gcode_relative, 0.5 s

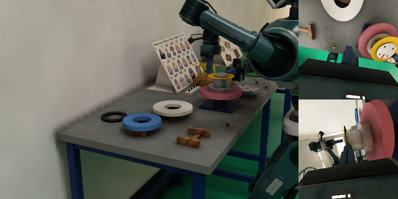R 339 -196 152, 26 96 0, 1 0 -100, 0. L 355 21 211, 0 0 -100, 0 -100 0, 0. Base. Camera -205 1558 620, 47 -83 -31, -88 -48 -3

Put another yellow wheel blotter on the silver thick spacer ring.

T1 G91 G1 X0.4 Y-0.1 Z-21.6 A0.0 B0.0 C0.0 S0.0
